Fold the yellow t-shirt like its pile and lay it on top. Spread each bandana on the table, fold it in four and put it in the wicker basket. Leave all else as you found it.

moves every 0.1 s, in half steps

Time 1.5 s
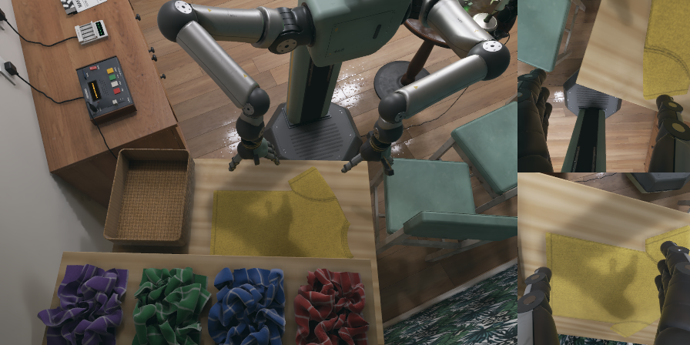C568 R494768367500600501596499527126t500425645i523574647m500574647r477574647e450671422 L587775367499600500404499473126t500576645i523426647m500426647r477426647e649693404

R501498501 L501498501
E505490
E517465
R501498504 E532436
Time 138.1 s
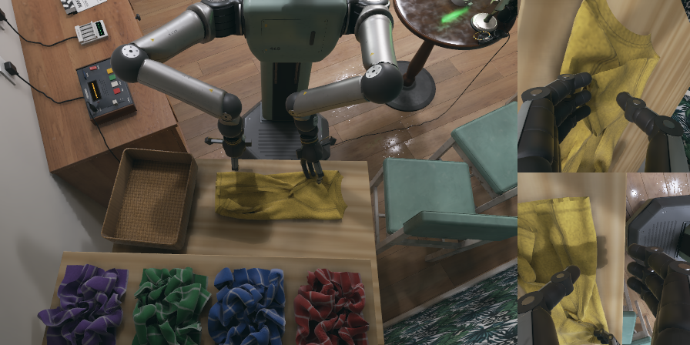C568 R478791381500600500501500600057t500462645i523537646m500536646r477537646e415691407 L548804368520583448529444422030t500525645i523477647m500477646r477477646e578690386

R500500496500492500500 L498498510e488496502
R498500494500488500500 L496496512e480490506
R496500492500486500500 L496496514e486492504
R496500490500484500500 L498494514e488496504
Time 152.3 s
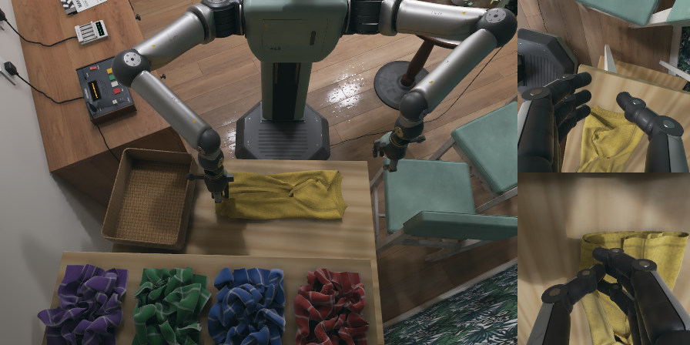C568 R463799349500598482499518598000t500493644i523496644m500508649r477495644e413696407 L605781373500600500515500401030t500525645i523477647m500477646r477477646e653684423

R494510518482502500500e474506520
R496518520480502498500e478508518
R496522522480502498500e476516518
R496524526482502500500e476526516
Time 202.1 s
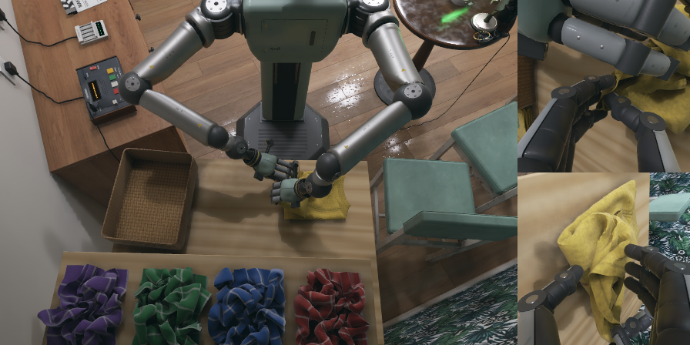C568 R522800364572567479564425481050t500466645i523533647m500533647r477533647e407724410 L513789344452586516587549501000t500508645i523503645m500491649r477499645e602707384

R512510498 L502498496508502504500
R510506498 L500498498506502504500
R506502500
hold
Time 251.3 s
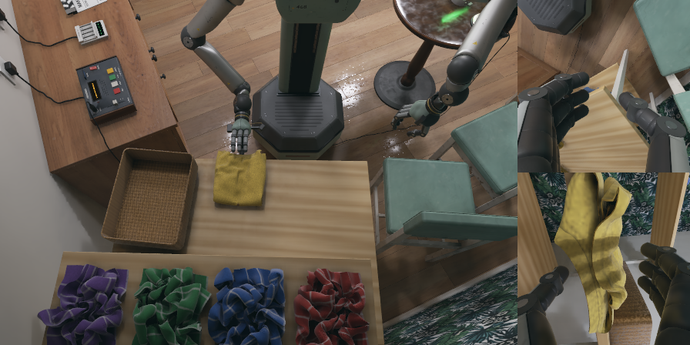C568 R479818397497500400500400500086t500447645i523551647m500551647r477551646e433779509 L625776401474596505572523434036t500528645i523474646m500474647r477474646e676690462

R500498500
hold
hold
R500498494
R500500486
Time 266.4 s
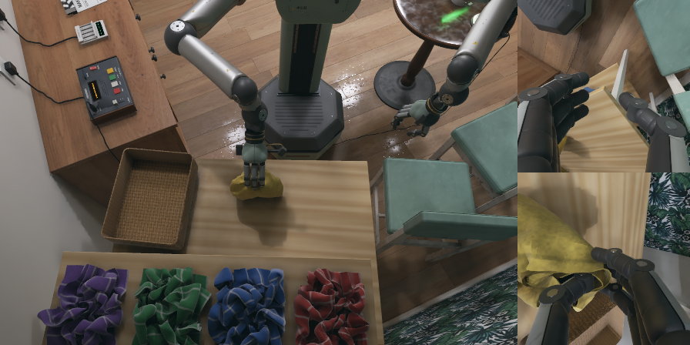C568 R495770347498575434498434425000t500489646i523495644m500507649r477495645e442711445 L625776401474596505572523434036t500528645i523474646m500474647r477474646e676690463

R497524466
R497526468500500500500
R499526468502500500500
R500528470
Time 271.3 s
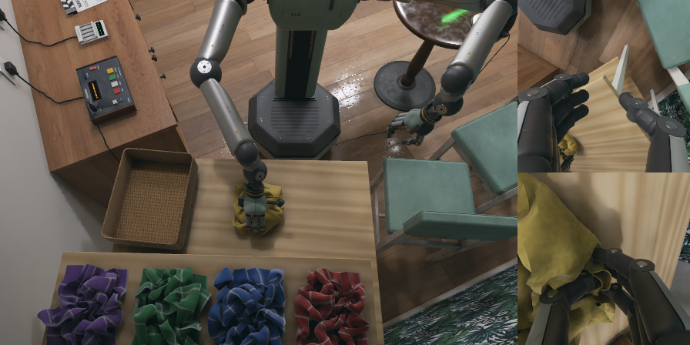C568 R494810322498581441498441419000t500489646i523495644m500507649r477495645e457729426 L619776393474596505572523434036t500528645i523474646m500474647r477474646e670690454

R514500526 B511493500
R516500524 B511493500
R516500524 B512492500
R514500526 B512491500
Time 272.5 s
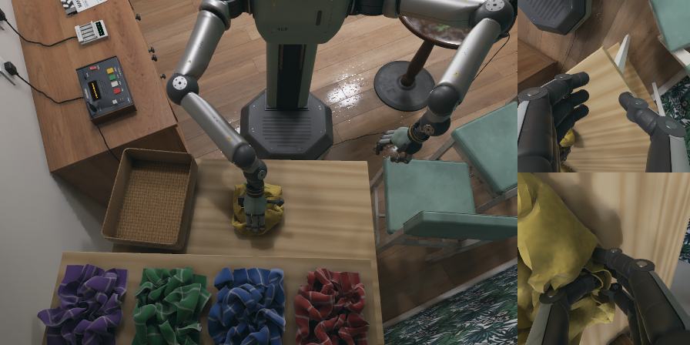C568 R494810322498581441497441419000t500489646i523495644m500507649r477495645e440729412 L606776376474596505572523434036t500528645i523474646m500474647r477474646e658690437

R519500530e502506500 B514491499
R521500530 B514491499
R521500530 B514490500
R519500530500498500500 B514490500
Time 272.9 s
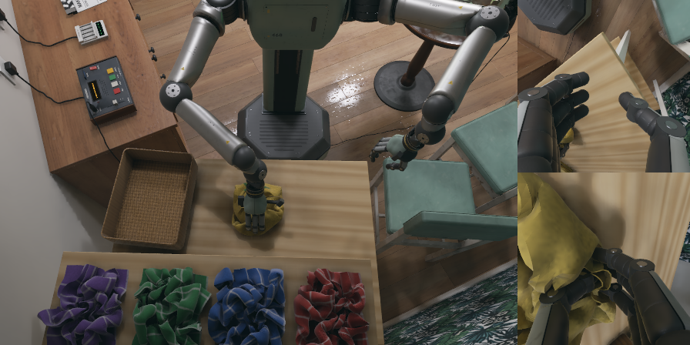C568 R494810322498581441497441419000t500489646i523495644m500507649r477495645e435731406 L602776369474596505572523434036t500528645i523474646m500474647r477474646e653690431

R517500528 B513491500
R519500530 B513491500
R519498530 B513491500
R519498528 B514491500
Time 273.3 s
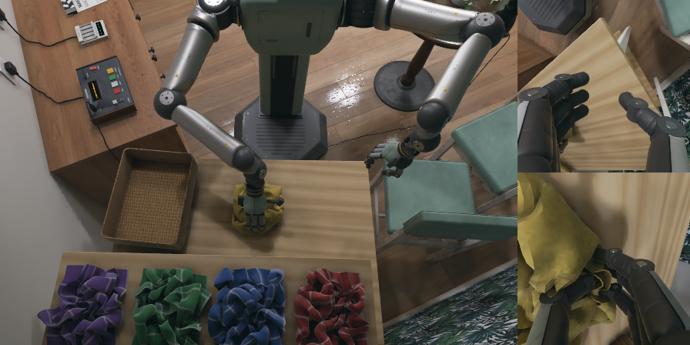C568 R494810323498581441498441419000t500489646i523495644m500507649r477495645e431732401 L597776364474596505572523434036t500528645i523474646m500474647r477474646e649690425

R517500526 B513491499
R517500526 B513491499
R517500526e510500496 B512491500
R515498526e510498496 B511492500
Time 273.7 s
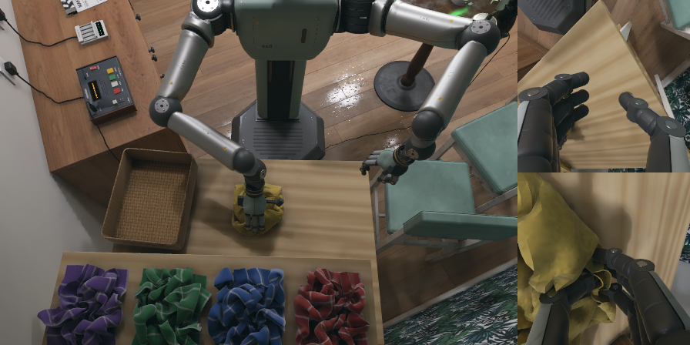C568 R494810322498581441498441419000t500489646i523495644m500507649r477495645e428732395 L593776358474596506572523434036t500528645i523474646m500474647r477474646e645690419

R515498524 B511493500
R515500524 B511493500
R514500522 B510493500
R512500520 B509493500
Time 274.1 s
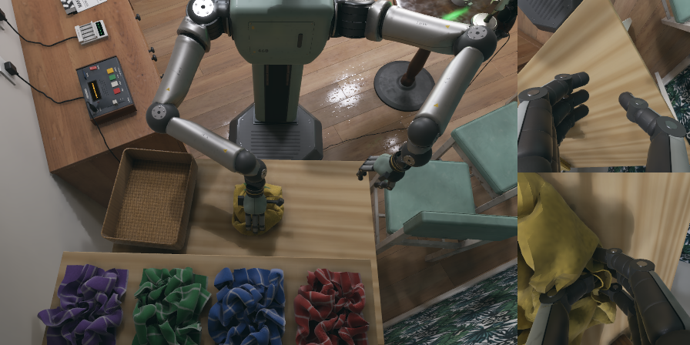C568 R494810322498581441498441419000t500489646i523495644m500507649r477495645e426733390 L590776353474596506572523434036t500528645i523474646m500474647r477474646e642690415

R512498520 B509493500
R510500520 B509494500
R508500518 B508495499
R508500514 B507495499
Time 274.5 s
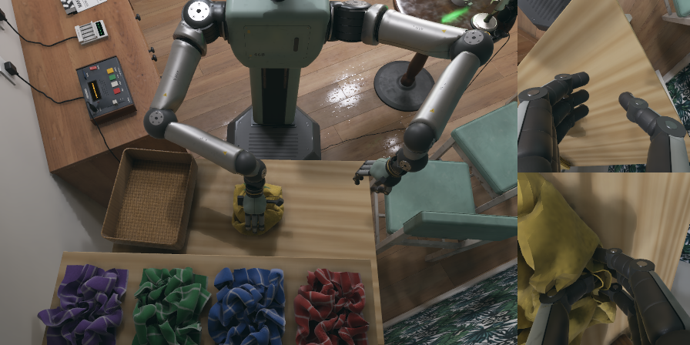C568 R494810322498581441498441419000t500489646i523495644m500507649r477495645e425734386 L587776350474596506571523434036t500528645i523474646m500474647r477474646e639690411

R508498514 B506496500
R506498514 B506496500
R506498512 B505496500
R504500510 B504497500
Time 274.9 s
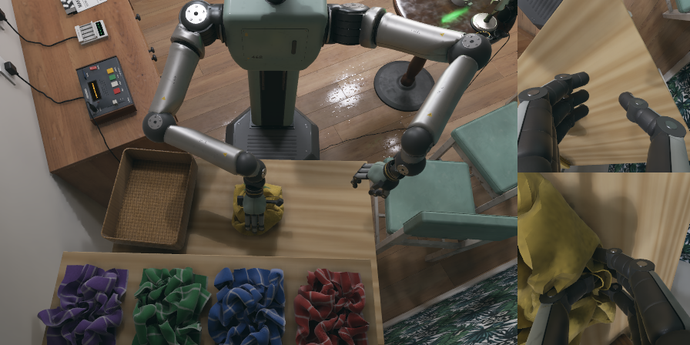C568 R494810322498581441498441419000t500489646i523495644m500507649r477495645e424734383 L585776347474596506571523434036t500528645i523474646m500474647r477474646e637690408

R502500508 B504498500
R504498508 B503498500
hold
R500498504 B501499500
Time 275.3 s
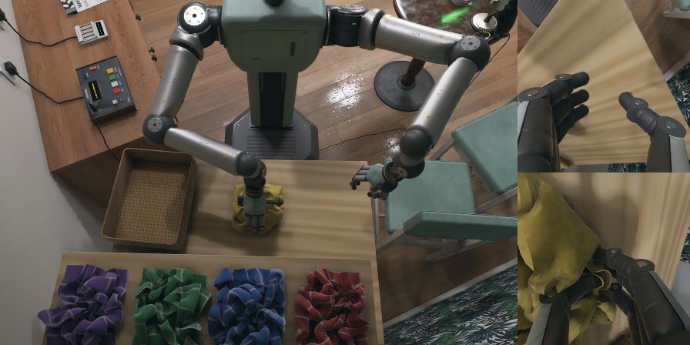C568 R494810322498581441498441419000t500489646i523495644m500507649r477495645e424735382 L584776346474596506571523434036t500528645i523474646m500474647r477474646e636690407

hold
hold
R498500502
hold
hold
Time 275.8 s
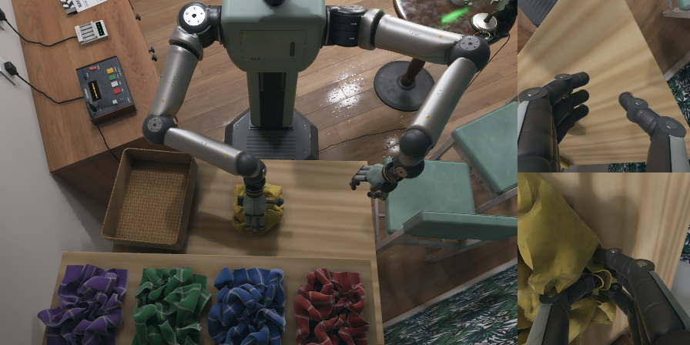C568 R494810322498581441498441419000t500489646i523495644m500507649r477495645e424735381 L584776346474596506571523434036t500528645i523474646m500474647r477474646e636690407

hold
R498498496504500500500
R498498488508500500500
R500498480512500500500
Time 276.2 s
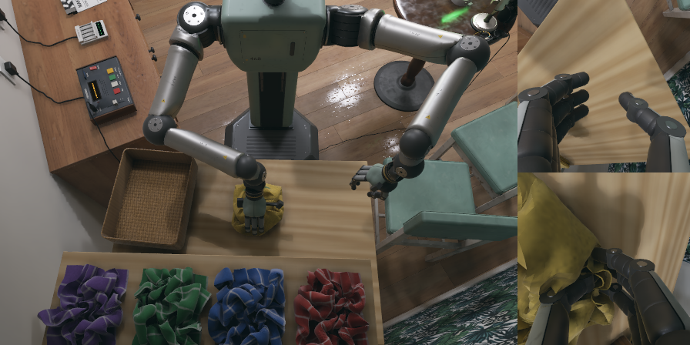C568 R494810320498583445498445417000t500489646i523495644m500507649r477495645e425734381 L584776346474596506571523434036t500528645i523474646m500474647r477474646e636690407

R499496476516500500500
R497496474518500500500
R497496474518500500500
R497498474518500500500
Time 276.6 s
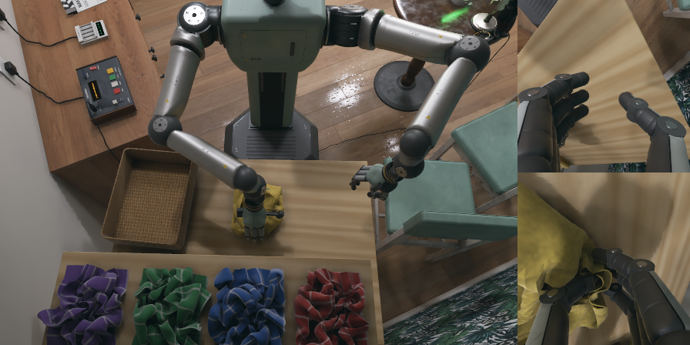C568 R494810315498590457498457410000t500489646i523495644m500507649r477495645e429732379 L584776346474596506571523434036t500528645i523474646m500474647r477474646e636690407

R497496472518500500500
R499496472516500500500
R497496474516500500500
R497498474518500500500
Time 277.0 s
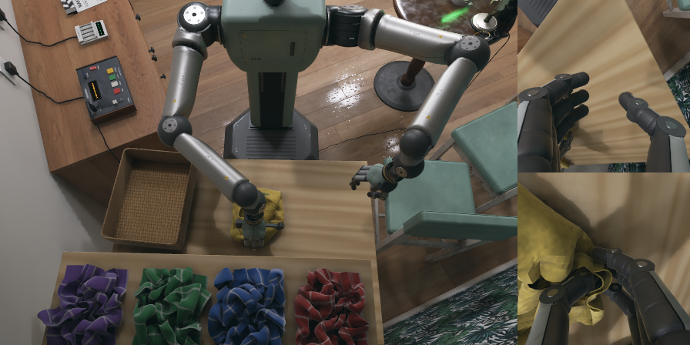C568 R494810309499595470498470405000t500489646i523495644m500507649r477495645e437729377 L584776346474596506571523434036t500528645i523474646m500474647r477474646e636690407

R497496476516500498500
R498496480512500498500
R498496486510500500500
hold
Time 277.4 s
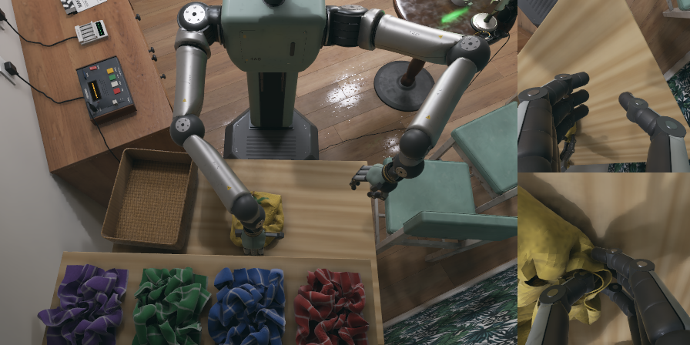C568 R494810305500598479498479402000t500489646i523495644m500507649r477495645e447727375 L584776346474596506571523434036t500528645i523474646m500474647r477474646e636690407

hold
hold
hold
hold
R498498500t500511495i500501500m500488495r500501500
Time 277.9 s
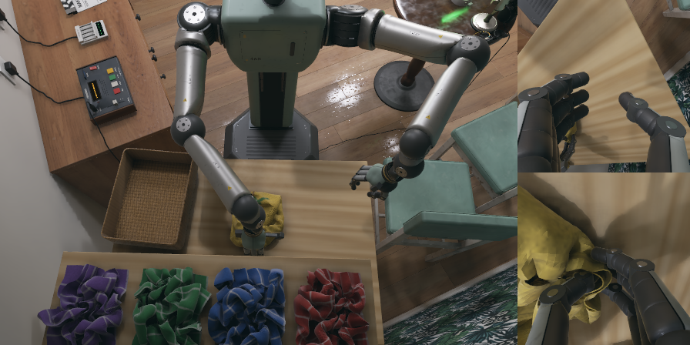C568 R494810305500598479498479402000t500489646i523495644m500507649r477495645e448727375 L584776346474596506571523434036t500528645i523474646m500474647r477474646e636690407

R498498498t500502497i500511502m500498497r500511502
R498496496t500490499i500523503m500511498r500518502
Rt500484499i500528502m500513498r500522501
R500498500t500483500i500521501m500517498
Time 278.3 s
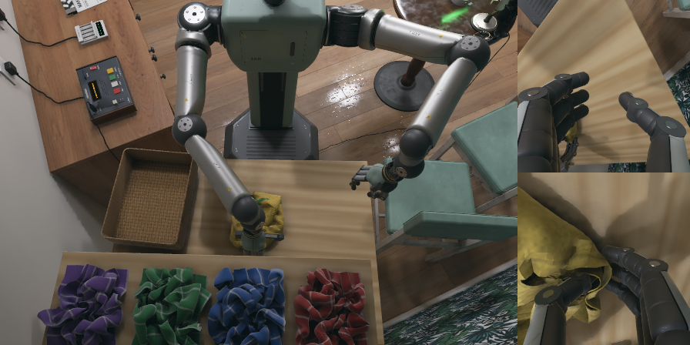C568 R494810304499598479497479402012t500484644i523512647m500514647r477509646e449726375 L584776346474596506571523434036t500528645i523474646m500474647r477474646e636690407

R498498498t500489501i500513500r500516501
R498496498t500495500m500507500
R498496498
R498498498r500503500
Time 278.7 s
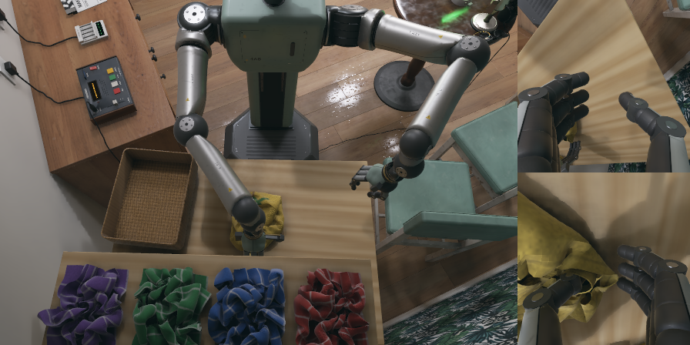C568 R494809303500598479498479402034t500474645i523525647m500525646r477524647e450726375 L584776346474596506571523434036t500528645i523474646m500474647r477474646e636690407

R498498498
R498498498
hold
R498498502
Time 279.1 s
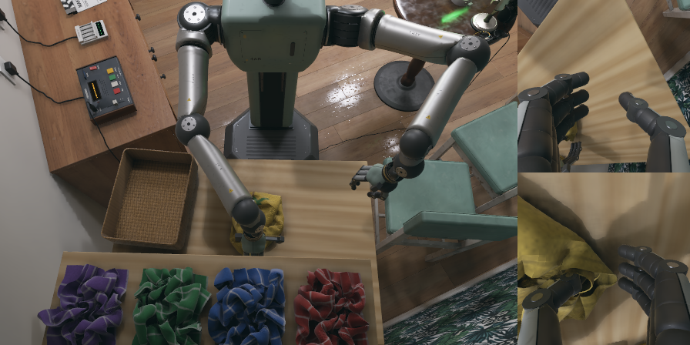C568 R494809302499598479498479402034t500473645i523525647m500525647r477525647e451726375 L584776346474596506571523434036t500528645i523474646m500474647r477474646e636690407

hold
hold
R498484500
R498470498
R498458500
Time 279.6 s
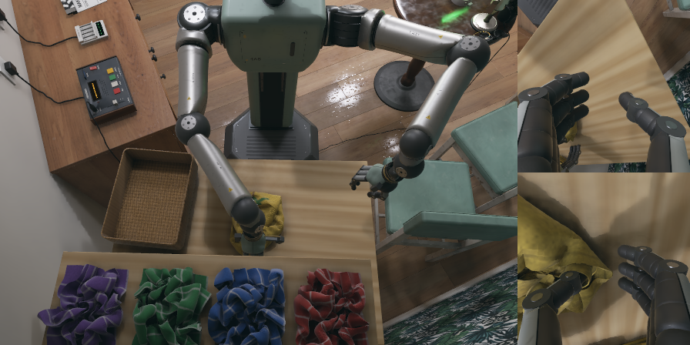C568 R494805301499598479498479402034t500473645i523525647m500525647r477525647e452724375 L584776346474596506571523434036t500528645i523474646m500474647r477474646e636690407

R498450502
R496446504498500500500e496466498
R494446508496500500500e482458498 Le496500494
R490446512494500500500e476458501 Le496502494
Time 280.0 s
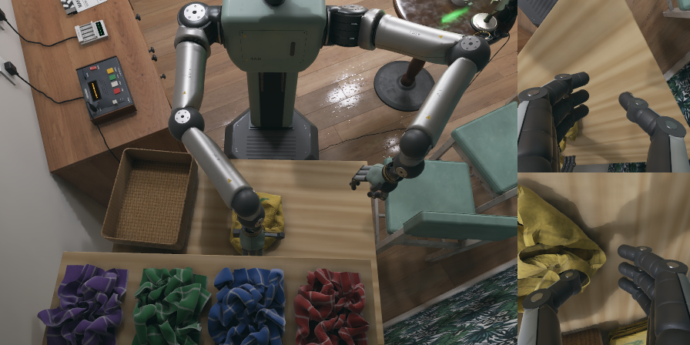C568 R493795301499597477498477403035t500473645i523525647m500525647r477525647e449717374 L584776346474596506571523434036t500528645i523474646m500474647r477474646e636690407

R488448514e474458503
R488448518496500500500e472458505
R489450522496500500500e468462507
R488458520496500500500e474466507
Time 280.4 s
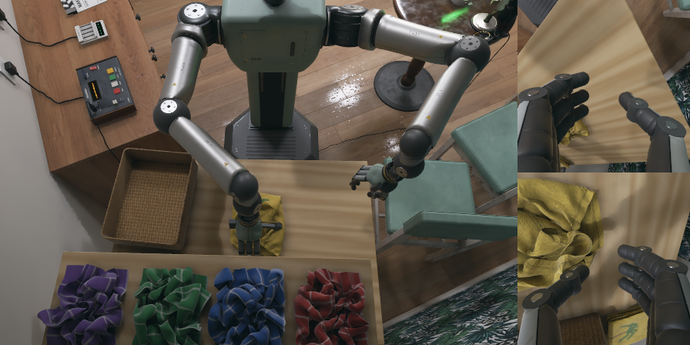C568 R491783305499596473498473404035t500473645i523525647m500525647r477525647e441707375 L584776346474596506571523434036t500528645i523474646m500474647r477474646e636690407

R488470516e484468506
R492484512e494480504
hold
hold
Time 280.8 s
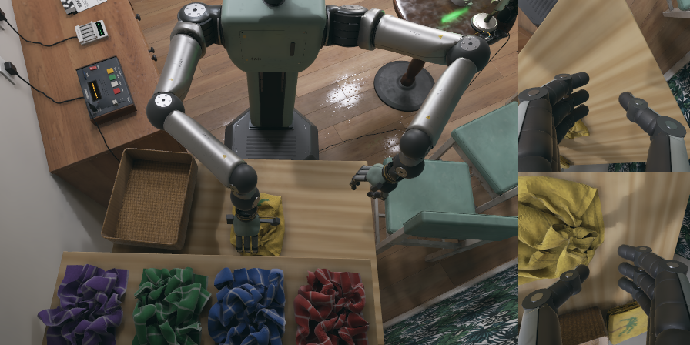C568 R490780306499596472498472404035t500473645i523525647m500525647r477525647e438703376 L584776346474596506571523434036t500528645i523474646m500474647r477474646e636690407

hold
R498498502
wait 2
R500502514500498500500
R501508526502494502500e492488504
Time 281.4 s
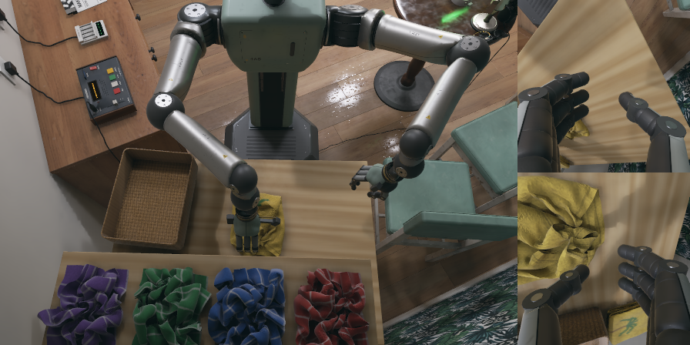C568 R490780307499596473498473404035t500473645i523525647m500525647r477525647e437703377 L584776346474596506571523434036t500528645i523474646m500474647r477474646e636690407

R503514542506486502500e494476504
R503518556508482504500e492472506
R503524562508480504500e492474506
R505526560510478504500e498474506
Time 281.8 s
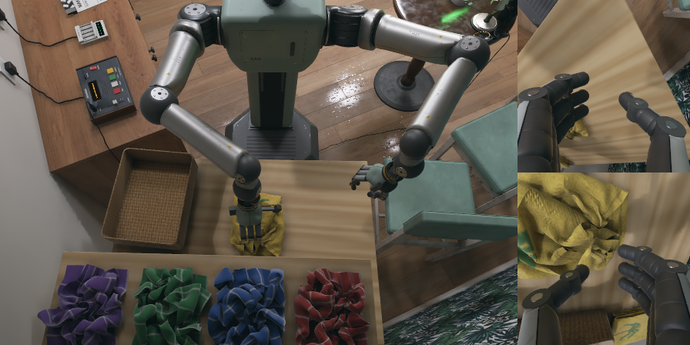C568 R492785318500597477511477403035t500473645i523525647m500525647r477525647e435697378 L584776346474596506571523434036t500528645i523474646m500474647r477474646e636690407

R503528556512478504500e500484504
R503528552512478504500
R503528548512478504500
R503528544514480502500
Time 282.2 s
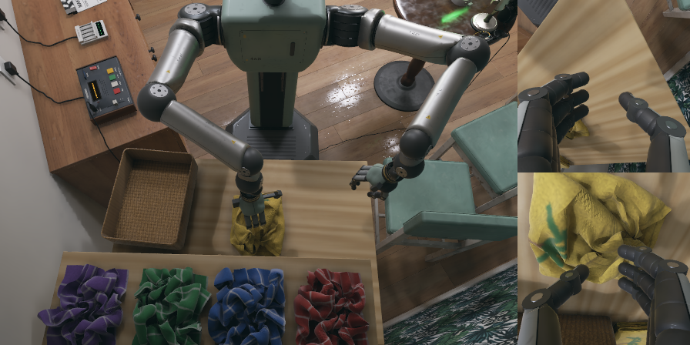C568 R493791329500599486529486405035t500473645i523525647m500525647r477525647e434695379 L584776346474596506571523434036t500528645i523474646m500474647r477474646e636690407

R501528542514480502500
R501532538514480502500
R501536530514480502500
R500540520512482502500
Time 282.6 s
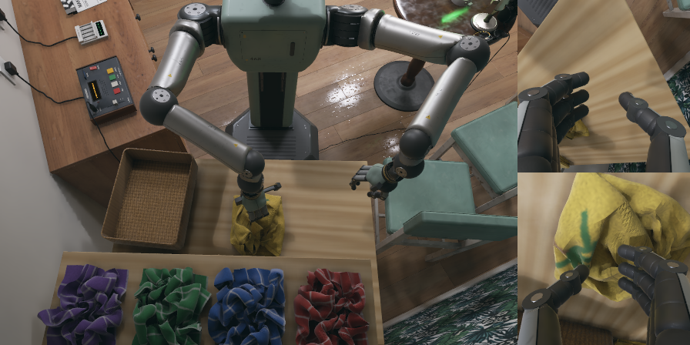C568 R494797337500600495541496409035t500473645i523525647m500525647r477525647e435699378 L584776346474596506571523434036t500528645i523474646m500474647r477474646e636690407

R500548512508488500500
R498556508e512528494
R496550506e508524496
R498538504e508526496
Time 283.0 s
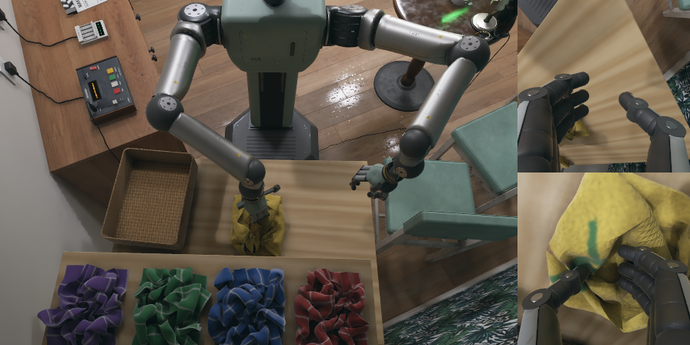C568 R494810339500600500548500412034t500473645i523525647m500525647r477525647e437705376 L584776346474596506571523434036t500528645i523474646m500474647r477474646e636690407

R500522502
hold
Rr500502501
Rt500500501
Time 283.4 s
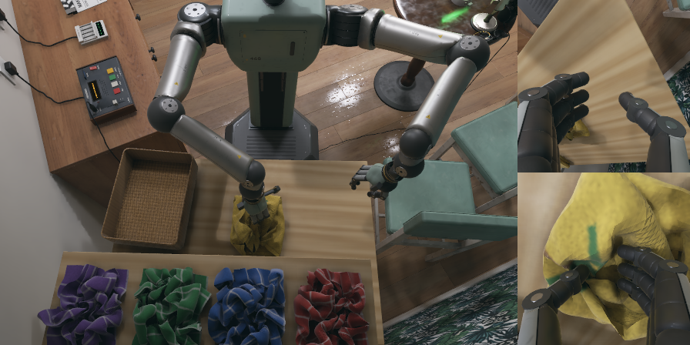C568 R494812339500600500548499412034t500473645i523524646m500525646r477523646e437706376 L584776346474596505571523434036t500528645i523474646m500474647r477474646e636690407

Rr500503501
R496506510
R496506518
R495506528r500503501
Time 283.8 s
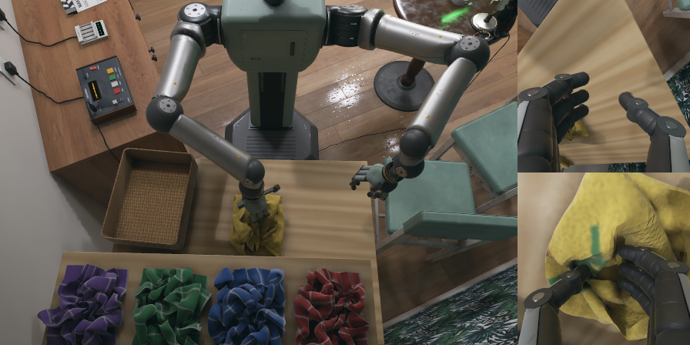C568 R494812340500600499548499412033t500474645i523525647m500526647r477525646e436706376 L584776346474596506571523434036t500528645i523474646m500474647r477474646e636690407

R491506540r500502501
R489506548t500498500r500501501
R489506554m500499500
R487508554r500499501
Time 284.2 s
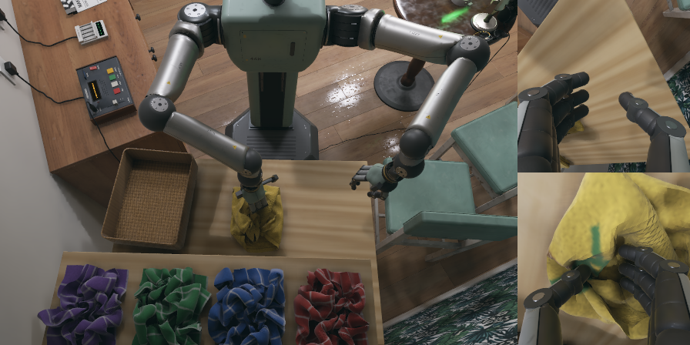C568 R492812350501600499548499412033t500475645i523526647m500526647r477527647e431706377 L584776346474596506571523434036t500528645i523474646m500474647r477474646e636690407

R489508554t500497500i500499500
R489506554t500497501r500498500e484498504
R487508556i500498500m500498500r500498500
R487508554t500497501r500497500
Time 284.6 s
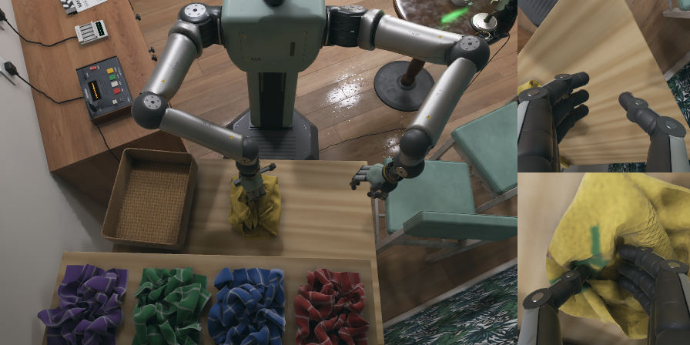C568 R491812361501600498548498412034t500474645i523526647m500526647r477527647e427705379 L584776346474596506571523434036t500528645i523474646m500474647r477474646e636691407

R487506554
R487508556
R487508556r500498500
R489506554t500497501i500498500
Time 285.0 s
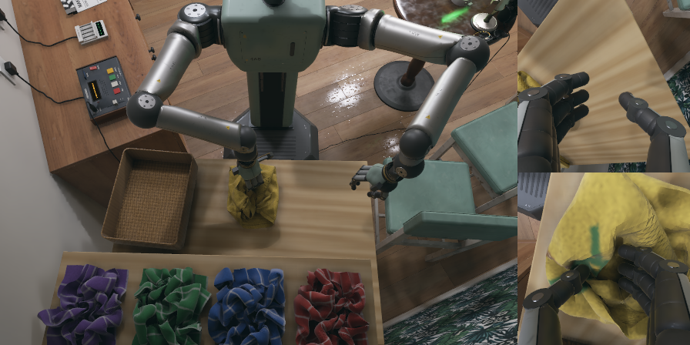C568 R489811371501600499548499412034t500474645i523525647m500525647r477525647e423706380 L584776346474596506571523434036t500528645i523474646m500474647r477474646e636691407

R489508554
R487508554
R487506554e494502502
R489508552
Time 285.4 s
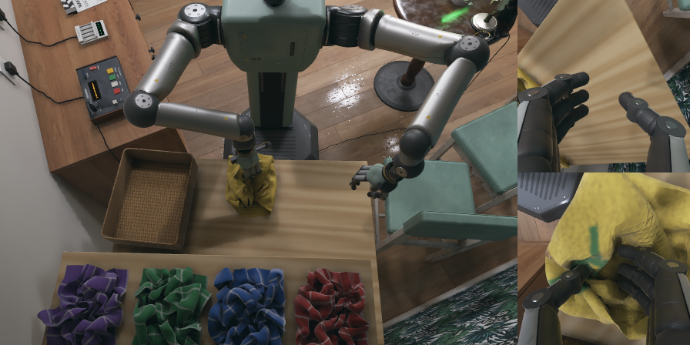C568 R487811380501600499548499412034t500473645i523525647m500525647r477525647e421706381 L584776346474596506571523434036t500528645i523474646m500474647r477474646e636691407

R489508548
R491506540t500497500r500499500
R493508528
R494506518t500498500
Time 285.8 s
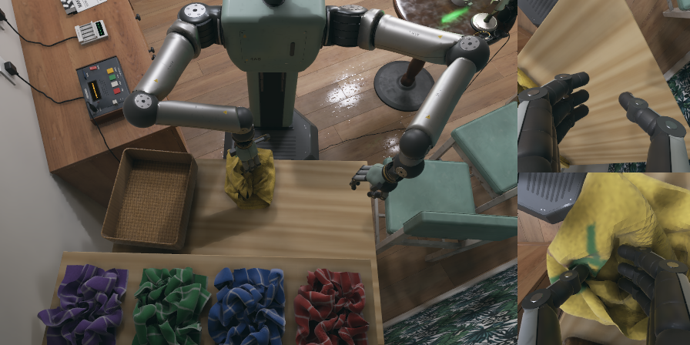C568 R486811388501600499548499412035t500472645i523525647m500525647r477525647e420707381 L584776346474596506571523434036t500528645i523474646m500474647r477474646e636691407

R494506510r500499500
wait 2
Rt500501500
R496506506
R494506512
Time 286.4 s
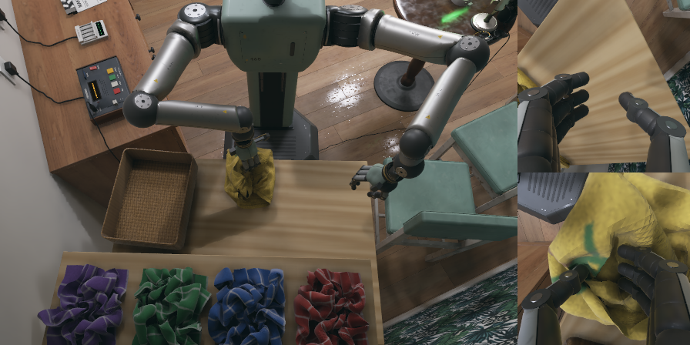C568 R486811389501600499548499412035t500472645i523525647m500525647r477525647e420707381 L584776346474596506571523434036t500528645i523474646m500474647r477474646e636691407

R494506516
R496506518
R496506518t500501500m500500499
R496506518m500500499
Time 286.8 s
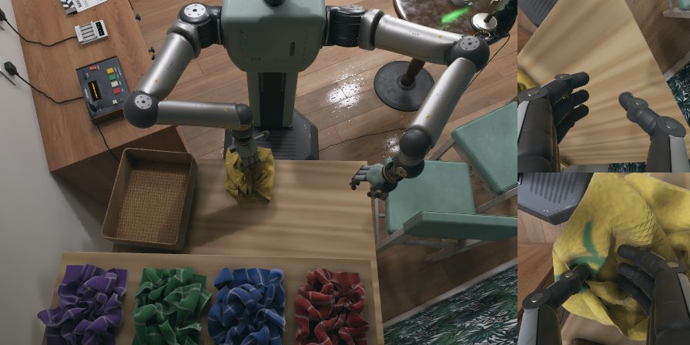C568 R486812391501600499548499412034t500473645i523525647m500525646r477525647e420707381 L584776346474596506571523434036t500528645i523474646m500474647r477474646e636691407

R496500514m500500501r500499500
R496488510i500499500m500500501r500500499
R494472504r500501500
R494456500r500501500
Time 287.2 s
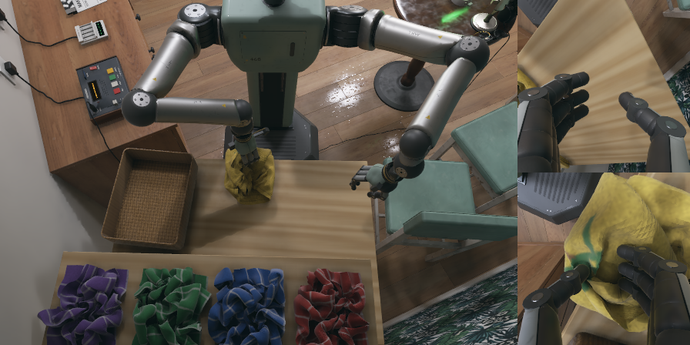C568 R485807392500600500548500412034t500473645i523524647m500525647r477525646e420705381 L584776346474596506571523434036t500528645i523474646m500474647r477474646e636691407

R496450496i500501500e494458510
R494454494e490462510
R490462490e484472512
R482466484e476472517
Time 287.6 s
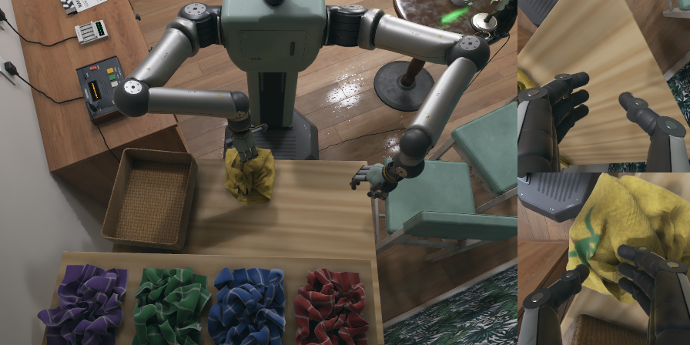C568 R484798390500600500548500412034t500473645i523525647m500525647r477525646e417697384 L584776346474596506571523434036t500528645i523474646m500474647r477474646e636690407

R474468481e475460523
R465470475e471458527
R459472471
R453476467
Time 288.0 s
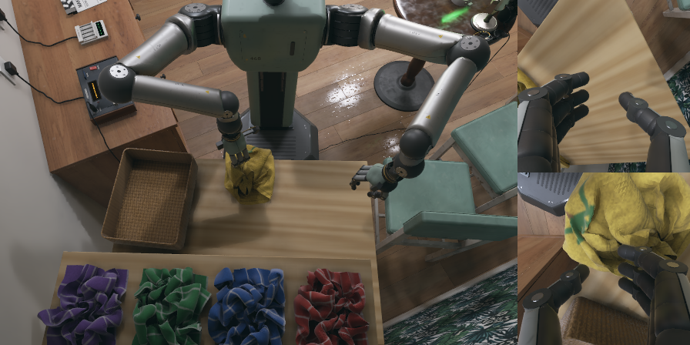C568 R477792385500600500548500412034t500473645i523525647m500525647r477525646e410690389 L584776346474596506571523434036t500528645i523474646m500474647r477474646e636690407

R447480461
R445486459
R447490461
R455494469
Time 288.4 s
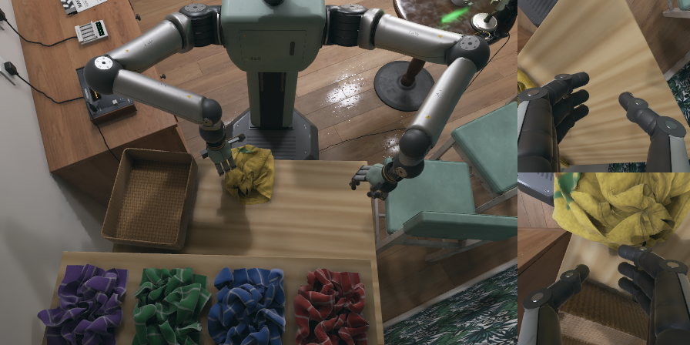C568 R464789375500600500548500412034t500473645i523525647m500525647r477525646e400690396 L584776346474596506571523434036t500528645i523474646m500474647r477474646e636690407

R469496479
R486498490
hold
hold
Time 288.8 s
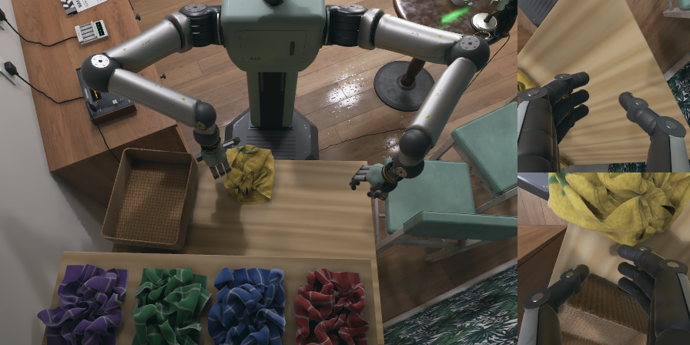C568 R462789373500600500548500412034t500473645i523525647m500525647r477525646e397690398 L584776346474596506571523434036t500528645i523474646m500474647r477474646e636690407

hold
hold
B499501500
B493506500
B484513500
